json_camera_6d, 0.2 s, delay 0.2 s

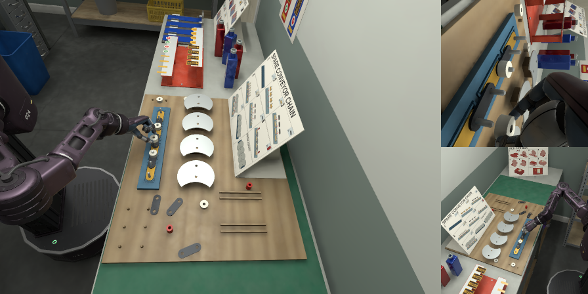R -241 -35 796, 58 61 54, 22 -76 61, 11, tips 13 23 105, 12 57 106, 5 37 55, -8 34 49, -18 33 44. Base. Camera 1527, 11 -61 -78
{"arm": {"position": [-0.241, -0.035, 0.796], "rotation": [-0.787, 0.232, 0.572, 0.223, -0.757, 0.614], "gripper": 0.011, "thumb": [0.013, 0.023, 0.105], "index": [0.012, 0.057, 0.106], "middle": [0.005, 0.037, 0.055], "ring": [-0.008, 0.034, 0.049], "little": [-0.018, 0.033, 0.044]}, "base": [0.000, 0.000, 0.000]}

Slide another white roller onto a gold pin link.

{"arm": {"position": [-0.240, -0.033, 0.798], "rotation": [-0.788, 0.235, 0.570, 0.220, -0.757, 0.615], "gripper": 0.000, "thumb": [0.013, 0.032, 0.103], "index": [0.014, 0.047, 0.104], "middle": [0.005, 0.037, 0.056], "ring": [-0.008, 0.034, 0.049], "little": [-0.017, 0.033, 0.044]}, "base": [0.000, 0.000, 0.000]}
